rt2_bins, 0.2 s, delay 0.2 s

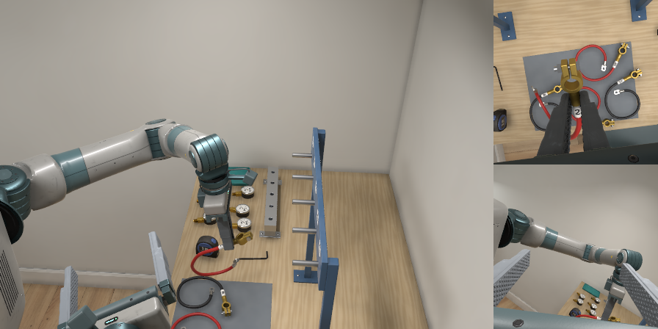R 391 -84 630, -24 97 -7, 93 25 28, 128. L 565 263 340, 15 -1 -99, -8 -100 0, 13. Base. Camera 584 -683 1223, 2 82 -57, 100 -2 0

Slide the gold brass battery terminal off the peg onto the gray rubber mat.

0 128 128 128 128 128 128 0 131 129 125 127 127 114 255 128 128 128
